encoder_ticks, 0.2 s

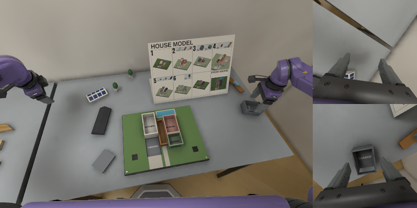R joints 103 71 62 80 71 90 -98, 515 -495 867, -1 0 -100, 98 -18 -1, 78. L joints 139 71 30 98 -74 -72 -17, 545 482 933, 31 16 -94, 81 46 35, 76. Torso joints 729. Base. Head -1 55. Camera 122 -2 1434, 57 -1 -82, -3 -100 0
3215,2853,2758,2962,2851,3074,927,78,3625,2859,2384,3158,1209,1230,1849,76,729,0,0,2048,2032,2673

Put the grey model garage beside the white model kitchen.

3185,2847,2755,2956,2867,3032,943,78,3625,2860,2384,3158,1208,1230,1849,76,729,0,0,2048,2031,2673
